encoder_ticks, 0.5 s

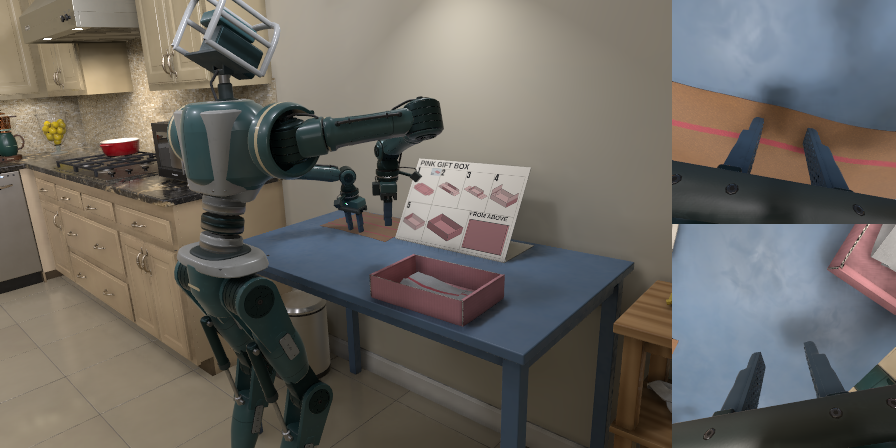R joints 100 48 -117 112 91 -67 -72, 414 -194 949, 0 5 -100, -70 -71 -3, 44. L joints 61 14 -72 47 57 -71 33, 609 146 815, 15 0 -99, 0 100 0, 44. Torso joints 456. Base. Camera -702 -1204 1374, 64 72 -28, 73 -68 -7
3191,2589,715,3327,3079,1285,1223,44,2742,2205,1234,2585,2700,1236,2420,44,456,0,0,2048

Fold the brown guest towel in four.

3191,2588,716,3327,3079,1284,1224,44,2728,2233,1232,2638,2693,1230,2442,44,456,0,0,2048
